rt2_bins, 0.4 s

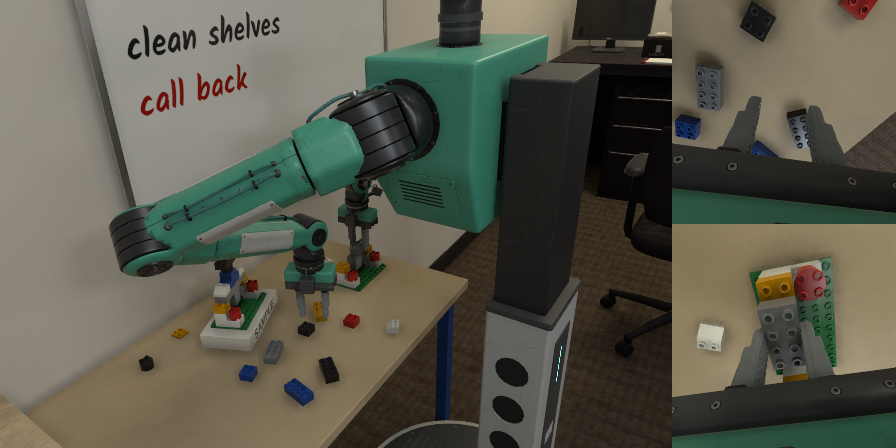R 459 -212 85, -1 1 -100, -100 -7 1, 31. L 324 153 112, 1 0 -100, -88 -47 0, 44. Base. Camera -375 888 817, 58 -69 -43, -79 -62 -6

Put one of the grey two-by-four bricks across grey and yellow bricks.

0 128 128 119 128 128 128 255 128 128 128 128 128 128 154 128 128 128
